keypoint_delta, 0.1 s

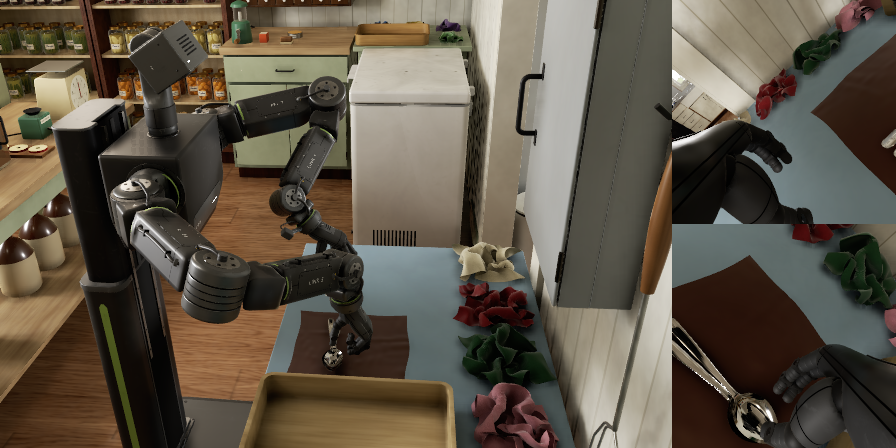R -11 856 1072, -48 88 3, 88 48 7, 27, tips 13 20 104, 19 60 105, 5 60 105, -9 34 54, -18 33 48. L -23 828 1332, 9 100 -1, -99 9 13, 45, tips 13 -10 104, 20 -68 105, 5 -68 105, -8 -34 56, -18 -33 50. Base. Camera 1675, -1 47 88, 100 3 0

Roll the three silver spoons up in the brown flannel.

R495488499508507502519506499t500499500i500500500m500501500r500500501l500500502 L500500500505500500496500501t500500500i500500500m500500500r500500500l500500500 B500500500
